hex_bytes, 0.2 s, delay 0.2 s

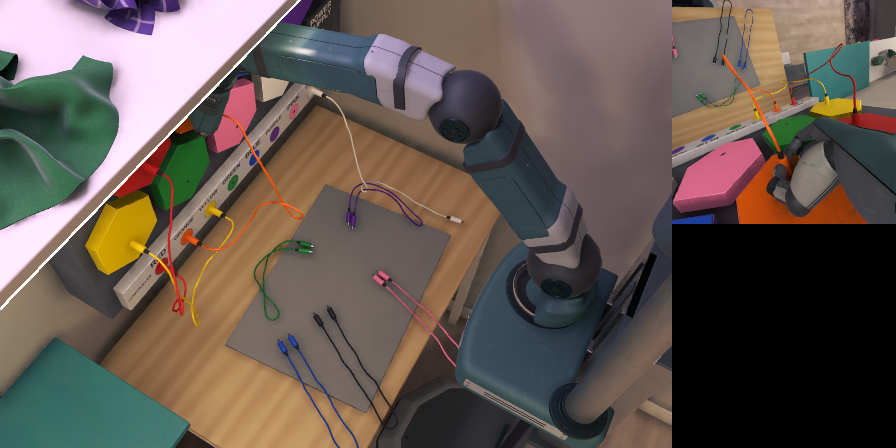R -215 916 858, -22 66 72, -34 64 -69, 0, tips 21 36 105, 19 57 108, 7 45 63. Base. Camera 1493, 1 83 55, 100 -1 0

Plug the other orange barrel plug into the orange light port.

800800800800800800F527FC7968297EC86A81C800800800800800800
